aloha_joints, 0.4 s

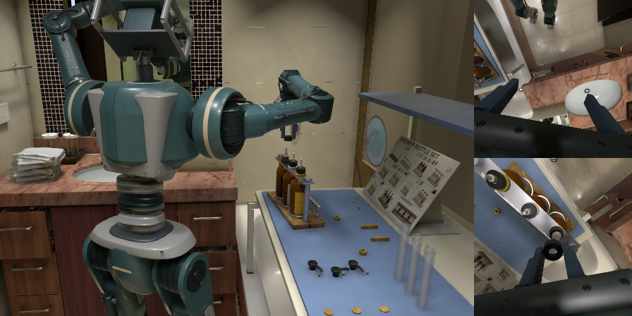R joints 93 34 -81 71 -91 101 -146, 564 -219 1132, 0 0 -100, -7 100 0, 30. L joints -16 142 54 89 143 -109 42, 347 231 1414, 0 0 -100, 0 100 0, 110. Torso joints 492. Base. Camera -816 -667 1462, 87 41 -28, 43 -90 0
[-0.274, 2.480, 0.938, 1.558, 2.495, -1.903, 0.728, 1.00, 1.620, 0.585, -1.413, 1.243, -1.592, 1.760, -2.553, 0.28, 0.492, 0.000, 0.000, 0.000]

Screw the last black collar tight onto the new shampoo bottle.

[-0.274, 2.479, 0.938, 1.558, 2.495, -1.903, 0.728, 1.00, 1.597, 0.557, -1.424, 1.221, -1.606, 1.732, -2.743, 0.20, 0.492, 0.000, 0.000, 0.000]
